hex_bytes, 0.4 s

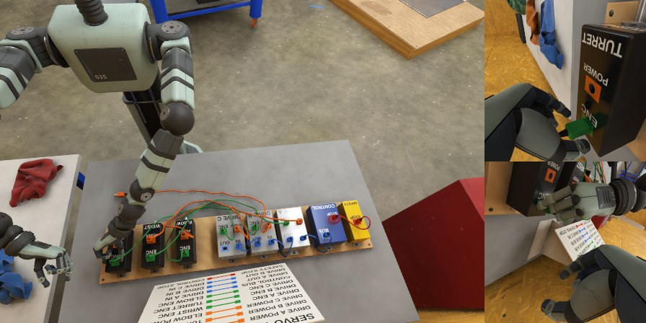R -459 759 58, 22 49 -84, 93 16 34, 20, tips 12 16 104, 12 62 105, 5 36 62, -8 34 55. L -374 864 124, 9 75 -66, 99 -2 11, 22, tips 12 -15 104, 13 -63 105, 5 -36 60, -9 -34 54. Base. Camera 1778, 4 87 49, 100 -4 0

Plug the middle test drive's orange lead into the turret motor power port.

800800800800800800BFE80080080080080080080080080080080080086E8015937B98F970EBC7800800800800800800800800800800800800800800800
